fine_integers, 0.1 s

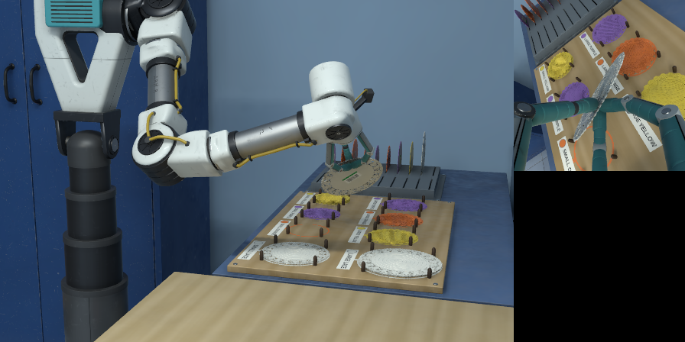R 7 -633 960, 76 -2 -65, -60 -40 -69, 0, tips 0 -8 199, 4 3 199, -4 3 199. Base. Camera -1578 -878 1300, 94 27 -22, 28 -96 0
729,-63270,96014,-20960,13852,-9798,0,0,-753,19873,377,285,19878,-427,295,19856,0,0,0

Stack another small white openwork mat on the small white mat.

-5838,-60748,94930,-19665,15141,-9064,1103,0,570,19377,-1309,-797,18997,1190,-723,19076,-1,4,-1
